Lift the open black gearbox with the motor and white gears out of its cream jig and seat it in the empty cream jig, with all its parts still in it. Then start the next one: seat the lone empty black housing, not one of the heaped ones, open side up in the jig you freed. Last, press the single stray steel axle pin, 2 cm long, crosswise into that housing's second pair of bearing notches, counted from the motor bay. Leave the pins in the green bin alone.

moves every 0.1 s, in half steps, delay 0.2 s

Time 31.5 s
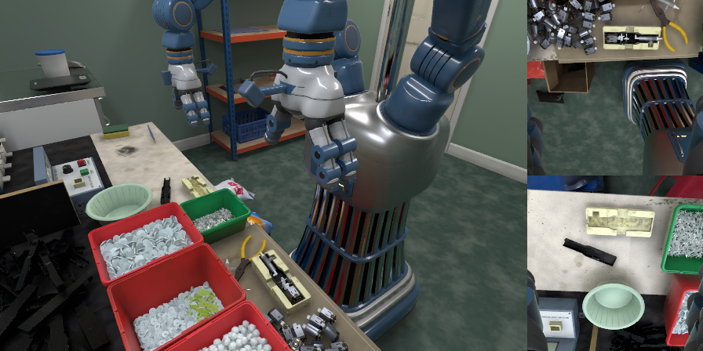C532 R449564433500600500555500417115t500428616i515570617m485570617e500477482 L511546340500600500445500583115t500572616i515429617m485429617e573474383

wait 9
R502500499 L502500499
R510500489499506498500t500505500i500494500m500494500 L509500492
R518502477498512494500t500511500i500488500m500488500 L521498482
R531504459497520492500t500511500 L539498468
R543506444495526489500t500510499i500490499m500490499 L550500456
R549508436494530487500t500510499i500490499m500490499 L563500446
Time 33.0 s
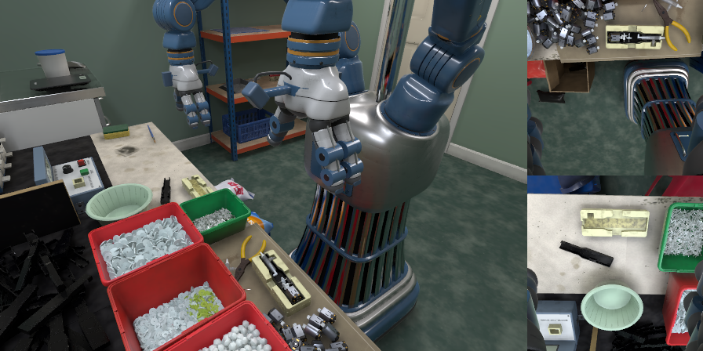C532 R451564431502600499551498414110t500432617i515565618m485565618e500477480 L512546339500600500445500583115t500572616i515429617m485429617e574474383

R550508433496532486500t500511500i500489500m500489500 L570500439
R550508433496532486500t500511499i500488498m500488498 L573498437
R552508433494532487500t500512497i500488496m500488496 L572498438
R551508434494532487500t500512495i500488494m500488494 L563498446
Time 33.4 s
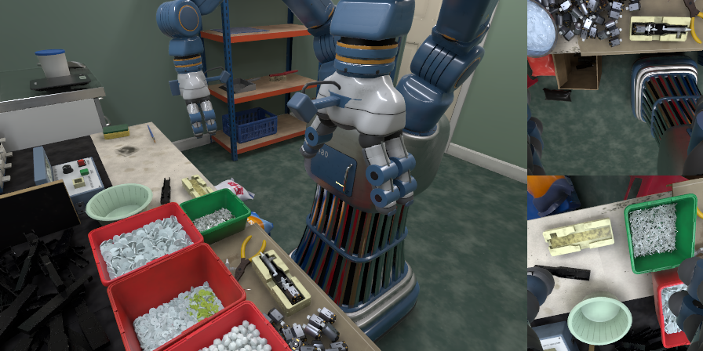C532 R460566417511599495531492405086t500445616i515553617m485553617e501480474 L525546327500600500445500583115t500572616i515429617m485429617e580474380

R551510434495532484500t500513492i500487493m500487493 L554500454
R550510433493532485500t500512494i500487495m500487495 L538500466
R550508433494532487500t500511496i500488497m500488497 L522500479
R551508434494532487500t500511498i500489499m500489499 L511500491
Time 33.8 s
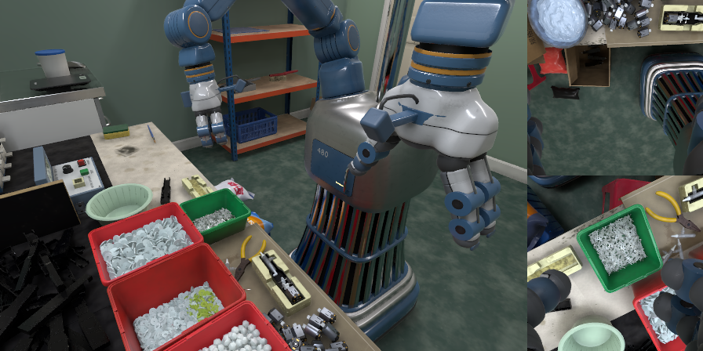C532 R471568403519597488506487401058t500458612i515539612m485539612e502483467 L539546315500600500445500583115t500572616i515429617m485429617e585476376

R551508434494532487500t500510499i500494499m500494499
R551508434496532486500t500506500i500494500m500494500 L501498502
R550506433493532485500t500501499i500498499m500498499
R550508433493532485500t500504498i500496499m500496499
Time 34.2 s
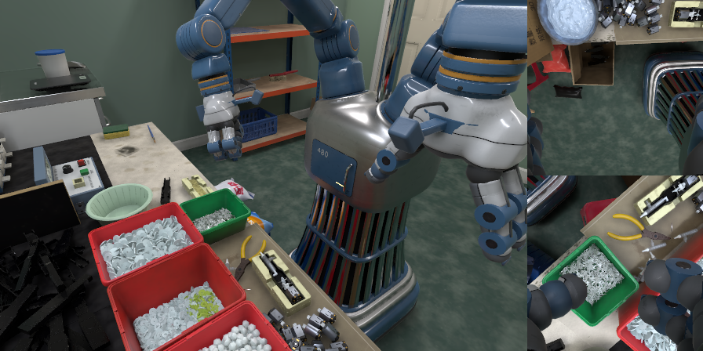C532 R482570388524595479480483403035t500470608i515528610m485528610e505485460 L542546312500600500445500583115t500572616i515429617m485429617e585477375

R551508434494532487500t500502499i500499499m500499499
R551508434494532487500t500504499i500497499m500497499 L500500500
R550508433494532487500t500505498i500496498m500496498
R549508428494532487500t500500501i500500501m500500501
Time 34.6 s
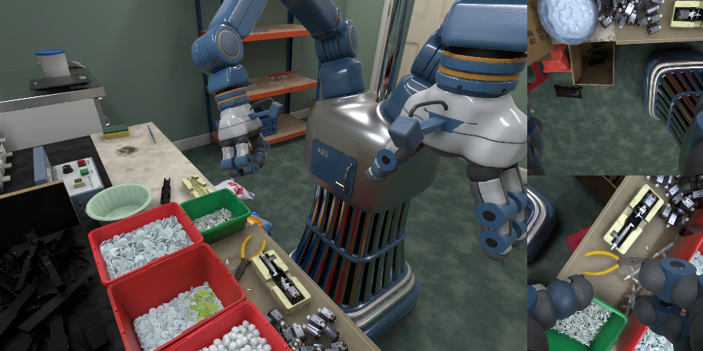C532 R493572373528591469456483412028t500474607i515524609m485524609e508489453 L542546312500600500445500583115t500572616i515429617m485429617e585477375

R547506425494530487500e532524458
R537504424496522490500t500497502
R526502429497512495500
R513502446
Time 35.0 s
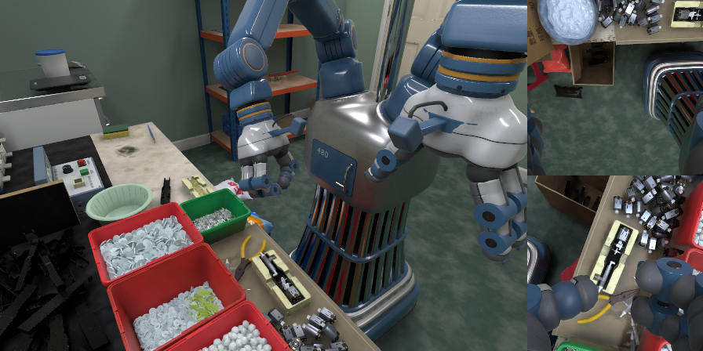C532 R504574358528587459435486426024t500476607i515523609m485523609e514493445 L542546312500600500445500583115t500572616i515429617m485429617e585477375

R505500466
R502498485500500500500
R502498496
hold
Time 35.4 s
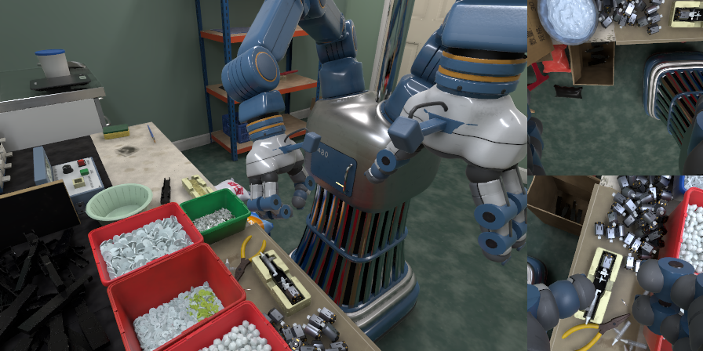C532 R507574345528586456430487429027t500474608i515524610m485524610e518502438 L542546312500600500445500583115t500572616i515429617m485429617e585477375

hold
R500504500 L500502500
R500514500e500514500 L500514500e503516498
R501528502e501528502 L501528502e503532498
R501542502e500540500 L503542501e500542500
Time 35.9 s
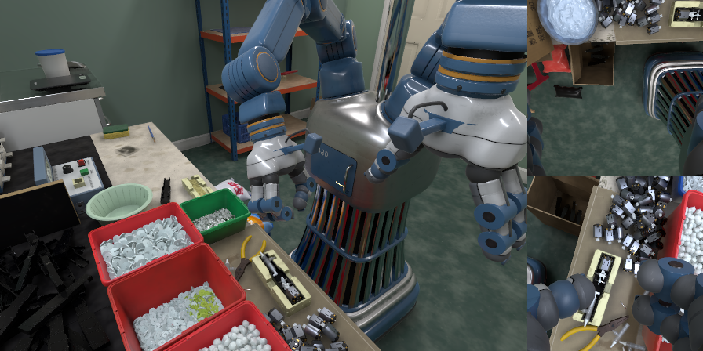C532 R508574345528586457430487429027t500474608i515524610m485524610e519503437 L542546312500600500445500583115t500572616i515429617m485429617e585477375

R500550500e499546498 L500550500e500542500
R500546500e499544498 L500546500e499542498
R500542500e500540500 L503542501e500540500
R501538502e500540500 L501540502e500540500
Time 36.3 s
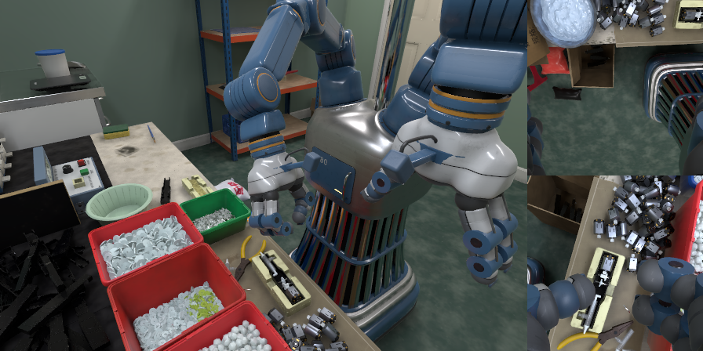C532 R508583345528586457430487429027t500474608i515524610m485524610e519511437 L542555312500600500445500583115t500572616i515429617m485429617e586485374

R501540502e500540500 L501540502e500540500
R500538500e500540500 L500538500e500540500
R500538500e500540500 L500538500e500540500
R500538500e500540500 L501538502e500540500
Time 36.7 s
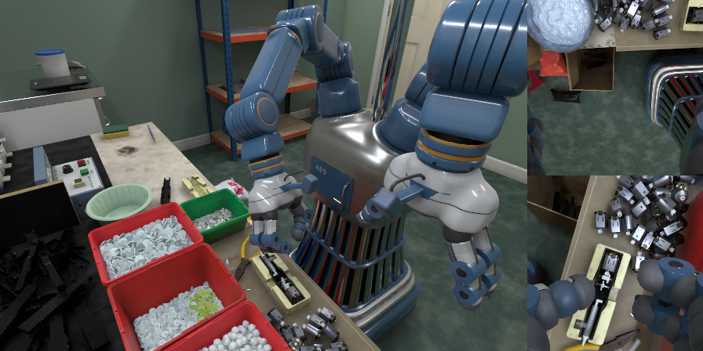C532 R508592345528586456430487429027t500474608i515524610m485524610e518520437 L542564312500600500445500583115t500572616i515429617m485429617e586494374

R501534502e501536502 L501534502e501538502
R501524502e502530503 L500522500e501536502
hold
hold
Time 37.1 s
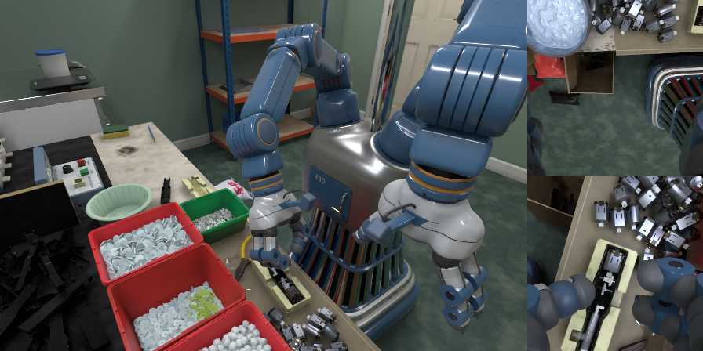C532 R508601345528586457430487429027t500474608i515524610m485524610e518529437 L542573312500600500445500583115t500572616i515429617m485429617e586502374

hold
R500502500
hold
R500504500
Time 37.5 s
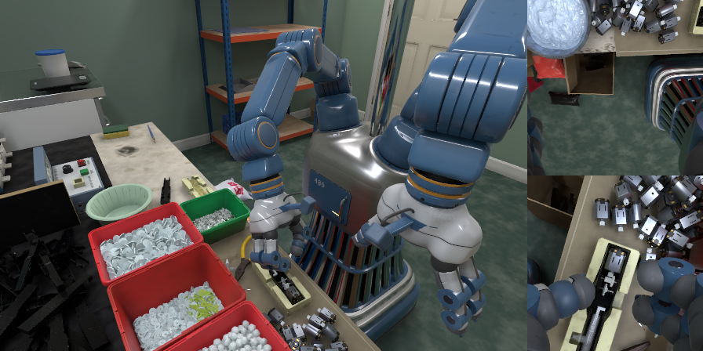C532 R508602345528586456430487429027t500474608i515524610m485524610e519530437 L542573312500600500445500583115t500572616i515429617m485429617e586505375

R499514503
R496526505
R494542506
R495550508
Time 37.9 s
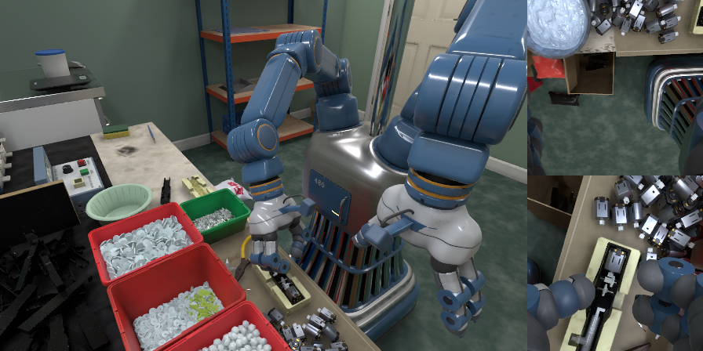C532 R507603345528586456430487430027t500474608i515524610m485524610e518531437 L542573312500600500445500583115t500572616i515429617m485429617e586505374

R497546507
R498536504
R499528503
R500520500
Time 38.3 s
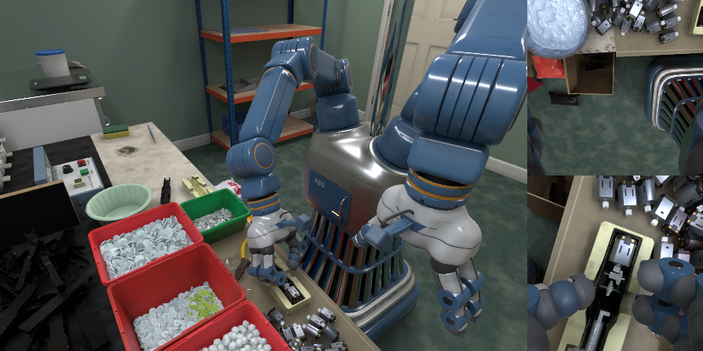C532 R506613346528586457430487429027t500474608i515524610m485524610e516535436 L542574312500600500445500583115t500572616i515429617m485429617e586505374

R500508500
hold
hold
Rt500503501i500496500m500496500
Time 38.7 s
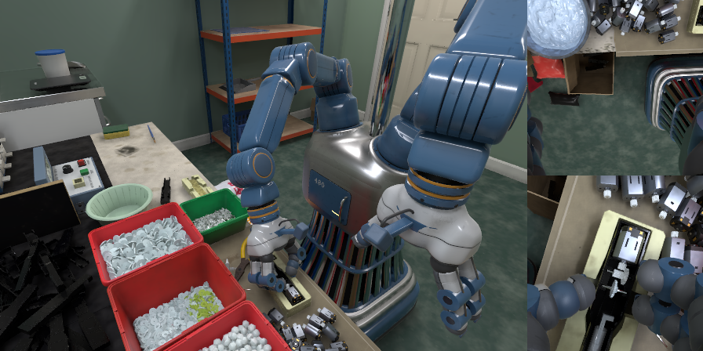C532 R506617346528585456430487429026t500475607i515524610m485524610e516538436 L542573312500600500445500583115t500572616i515429617m485429617e586505374

Rt500508501i500495500m500495500
Rt500505501i500495500m500495500
Rt500505500i500494500m500494500
Rt500505500i500494500m500499500
Rm500500499
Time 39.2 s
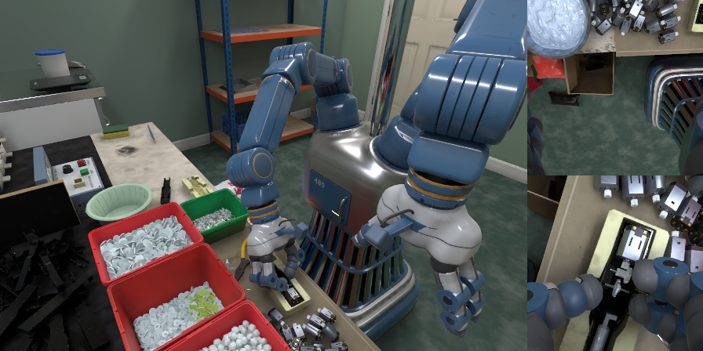C532 R506617346528586456430487429018t500480608i515520610m485521610e516538436 L542574312500600500445500583115t500572616i515429617m485429617e586505374

Rt500503498i500498498m500496497
Rt500505495i500497496m500493495
Rt500506495i500496496m500490495
Ri500497497
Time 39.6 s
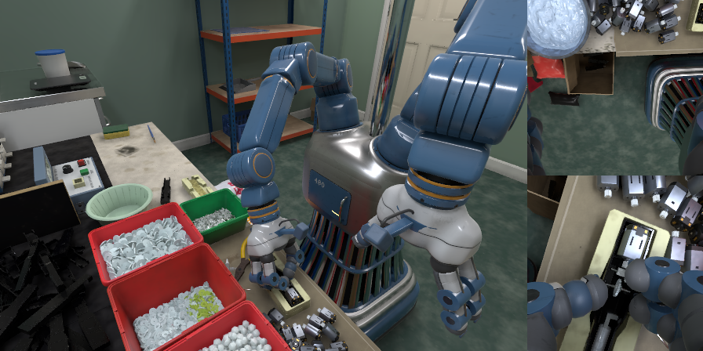C532 R506617346528586456430487429013t500483608i515515609m485522610e516538436 L542574312500600500445500583115t500572616i515429617m485429617e586505374

Rt500507495i500497498m501489494
Ri500498499
hold
hold
R501494502
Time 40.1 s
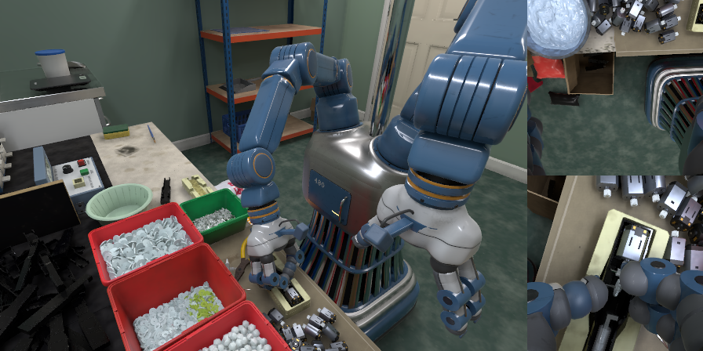C532 R506617346528586456430487430011t500483607i515512606m484522611e516538436 L542574312500600500445500583115t500572616i515429617m485429617e586505374

R499486503
R498476501
R500470500
R502470499
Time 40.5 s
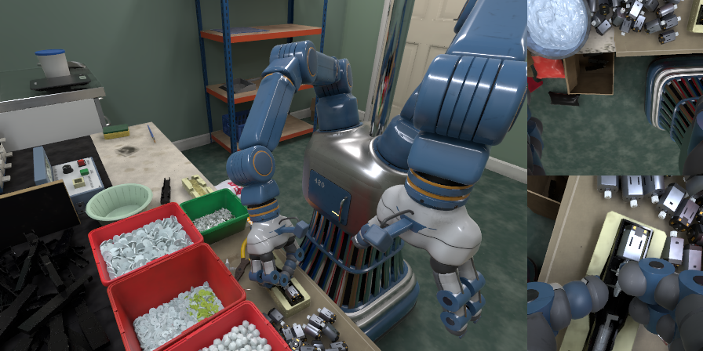C532 R506615347528586457430487429010t500484607i515511605m484522611e516537436 L542574312500600500445500583115t500572616i515429617m485429617e586505374

R502478499
R500486500t500505497i500500501m501489494
Rt500503499i500502502m501491496
Rt500502499i500503502m501492496
